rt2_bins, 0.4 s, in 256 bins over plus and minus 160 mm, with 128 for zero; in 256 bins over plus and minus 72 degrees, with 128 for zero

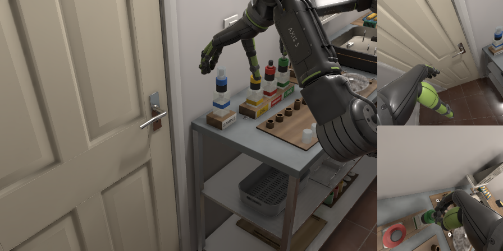R 568 -400 198, -1 -1 -100, 47 -89 0, 10, tips 15 33 124, 23 59 125, 6 59 125, -10 43 56, -22 42 51. L 462 339 443, 0 0 -100, -100 0 0, 96, tips 15 12 123, 21 -106 124, 4 -106 125, -13 -107 122, -28 -104 102. Base. Camera 117 1093 831, 45 -71 -54, -86 -51 -4

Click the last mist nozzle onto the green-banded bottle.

0 128 128 123 128 128 128 255 129 136 124 128 123 126 128 123 125 128 128 128 128 128 128 128 128 128 128 128 128 0 128 128 128 128 128 128 128 128 128 128 128 128 128 128 128 128 128 128
